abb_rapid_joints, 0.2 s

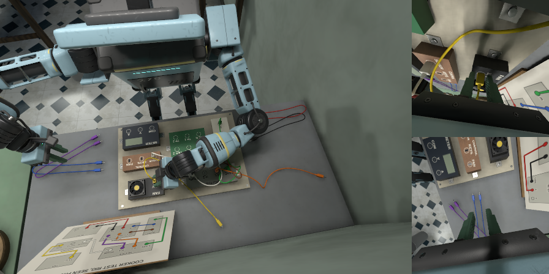R joints 137 78 -92 119 -71 96 -47, 400 -358 224, 0 18 -98, 100 0 1, 25. L joints 90 17 -70 93 78 -65 -23, 496 -78 61, 0 -62 -79, 100 0 0, 25. Torso joints 393. Base. Camera 718 82 932, -40 7 -91, 16 99 0
T_ROB_R: MoveAbsJ [137.3,78.4,-92.0,119.0,-70.8,95.8,-47.1], vmax, fine, tool0;
T_ROB_R: g_MoveTo 25.4;
T_ROB_L: MoveAbsJ [90.1,17.3,-70.5,93.2,77.6,-65.4,-22.8], vmax, fine, tool0;
T_ROB_L: g_MoveTo 24.9;
Set_torso [392.6];
Set_base [0.0,0.0,0.0];

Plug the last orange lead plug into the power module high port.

T_ROB_L: MoveAbsJ [90.0,17.3,-70.3,93.2,77.7,-65.4,-22.9], vmax, fine, tool0;
T_ROB_L: g_MoveTo 30.9;
Set_base [0.1,-0.1,0.0];
